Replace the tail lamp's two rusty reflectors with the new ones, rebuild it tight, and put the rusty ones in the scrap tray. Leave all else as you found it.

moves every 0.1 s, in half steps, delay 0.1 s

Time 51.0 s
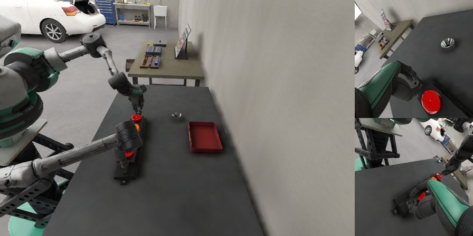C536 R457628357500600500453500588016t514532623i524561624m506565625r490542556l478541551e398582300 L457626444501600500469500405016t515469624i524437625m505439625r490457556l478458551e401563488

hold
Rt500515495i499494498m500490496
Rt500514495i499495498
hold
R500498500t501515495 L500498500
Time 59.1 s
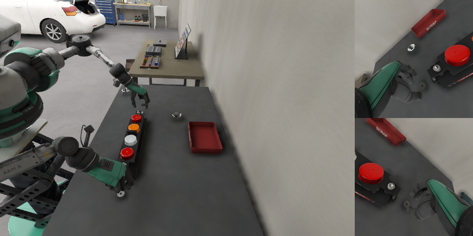C536 R457636337500600500600500501029t515525625i524569625m506569625r490540566l479539559e370582278 L456635464500600500400500498050t514495626i522409628m506450604r490459566l479461559e369574521

Li495485496m500506472
Li496492497m501502490
Lm501501494
hold
Rt500499500i500502501 Li499500500
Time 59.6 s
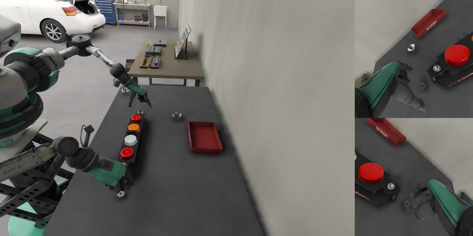C536 R457636337500600500600500501029t515525625i524569625m506569625r490540566l479539559e370582278 L456635464500600500400500498072t515512623i516394624m506456575r490459566l479461559e369574521

Rt500491501i499511502m499491494
Rt500478502i496524502m499478477
Rt500469499i493531498m500477462
Rt501472497i494525496m501487461
Ri495513496m501496473
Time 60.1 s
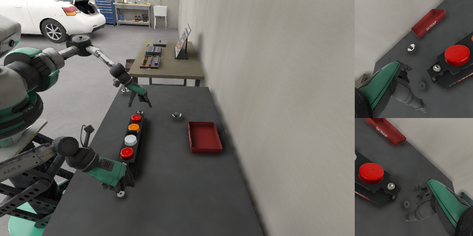C536 R457636337500600500600500501062t515496625i518601625m506544588r490540566l479539559e370582278 L456635464500600500400500498072t515512623i515394624m506456574r490459566l479461559e369574521

hold
Rm500499495
hold
R500498500500496500500t500508501i500490502 L500496500500504500500t500497501i500504501
R500490500500486500500t500513501i500485501m500500499 L500490500500514500500t500491502i500509502
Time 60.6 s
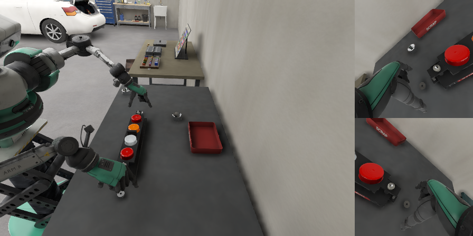C536 R457636338500600500600500502069t516490624i515603624m506543575r490540566l479539559e370582278 L456635464500600500400500499071t515512623i515395624m506456574r490459566l479461559e369574521

R500480500500476500500t500515500i500484496 L502480500500524500500t500489501i500511501
R500470502500470500500t500512495i500488490 L500470498500530500500t500488500i500513497
R500464508500470500500t500511488i501488483 L500464494500532500500t500491497i500512492
R499460518500470500500t500511484i501489487 L501460484500532500500t499491492i500512485
R499460528500470500500t500510487i501490493 L501460472500530500500t500488485i501511486
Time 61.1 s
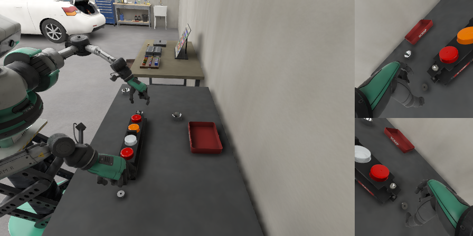C536 R457629339500600500597500525034t516512614i516578609m506543574r490540566l479539559e369581277 L456628462500600500403500524043t515494622i515417617m506456574r490459566l479461559e367573522

R498470540500470500500t501512493i501490499 L500468460498530500500t500490485i501510490
R500480548500470500500t501510497 L500482452498530500500t501489489i501510496
R500492552500470500500t501511499i500495500 L500492448500530500500t501489495i501510499e527484483
R500498552500470500500t500501500i500499499e527492515 L500498448500530500500t501490498i500505500e527484481
R500502546502470500500t500500499i501495498m500500498r500500498l500501499e523490513 L500500454500530500500t501491499i500505500
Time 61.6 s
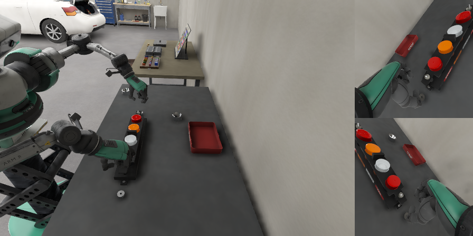C536 R457625351500600500587500550014t517526607i517568608m506543574r490540566l479539559e375579280 L456623451500600500413500549018t516477606i517432608m506456574r490459566l479461559e373570519

R498502538500470500500t500495500i501497500m500500501r501500500l501500500 L500502462498530500500t500502499i500502499r500500499
R499506526500470500500t500503500m500500501r500500501 L499506474498530500500t500507500i500501500r500501500
R499508516500474500500r500500501l500500501 L499508484500526500500t500502500i500502500
R500506508502484500500 L500506492500516500500t500497501
Rt500502499i500497499m500500499r500500499
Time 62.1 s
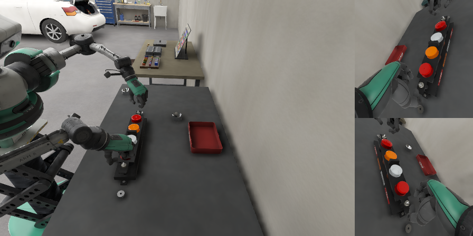C536 R457626357500600500573500568012t517527607i518565608m506543574r490540566l479539560e378579282 L457624444500600500426500567016t517477606i517434608m506456574r490460566l479461559e377570517

Rt500499500i499500500m500501500 Lt501496500
R500498498t501500500m500501500 Lt501497499i501504499
Rt501501500m500500501 Lt500500499i500501500
Rr500500501 Lt500498499i500502499
Rt500501500 Lt500499500i499498500
Lt500498501
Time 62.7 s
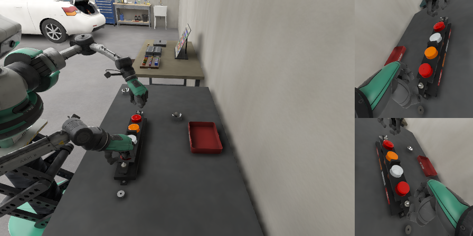C536 R457626357500600500573500569011t518529606i517565608m506543575r490540566l478539560e378579282 L457624444500600500426500567010t517472606i518436607m506456574r490460566l479461559e377571517

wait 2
R500516498 L500516502
R502534498 L500534502
R502546496 L500546502
R502542498 L500542500
R500534498 L500532500
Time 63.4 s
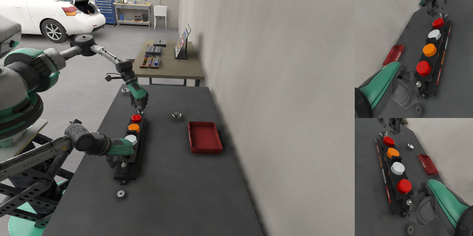C536 R457633356500600500573500569011t518529606i517565608m506543575r490540566l478539560e378581282 L457631445500600500426500567010t517471607i518435607m506456574r490460566l479461559e377573517

R500524500 L498524500
R498516500 L498516500
R500512500 L498514500
R500506500 L500508500e502494498
R500504500
